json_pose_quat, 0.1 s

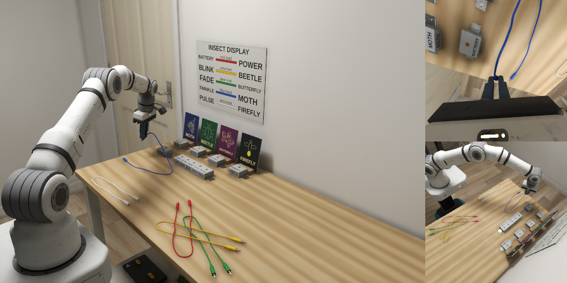R 642 446 929, -7 17 -98, -92 -39 -1, 9. Base. Camera -136 -766 1465, 65 66 -37, 71 -71 -1
{"arm": {"position": [0.642, 0.446, 0.929], "rotation": [0.053, -0.829, 0.551, 0.076], "gripper": 0.009}, "base": [0.000, 0.000, 0.000]}

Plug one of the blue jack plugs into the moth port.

{"arm": {"position": [0.663, 0.440, 0.934], "rotation": [-0.006, -0.883, 0.469, -0.020], "gripper": 0.000}}
